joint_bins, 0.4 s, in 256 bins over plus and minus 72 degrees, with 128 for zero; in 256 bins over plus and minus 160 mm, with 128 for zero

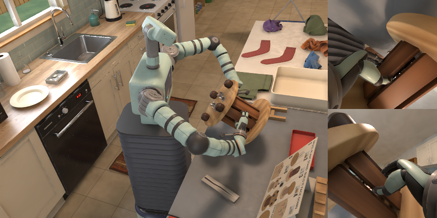R joints 71 58 -98 92 30 63 45, 458 -64 226, -19 93 -32, 53 37 76, 40, tips 11 11 104, 16 63 105, 2 64 105. L joints 79 59 -110 96 -145 -58 94, 430 74 180, 20 -93 31, 53 37 76, 39, tips 14 -15 104, 18 -67 105, 4 -68 105. Torso joints 294. Base. Camera 414 -1307 1234, -21 77 -60, 98 19 -11

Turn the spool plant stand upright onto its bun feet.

123 130 137 131 114 131 98 77 128 128 128 128 128 128 128 128 128 127 127 129 127 130 138 85 77 128 128 128 128 128 128 128 128 128 130 128 128 128
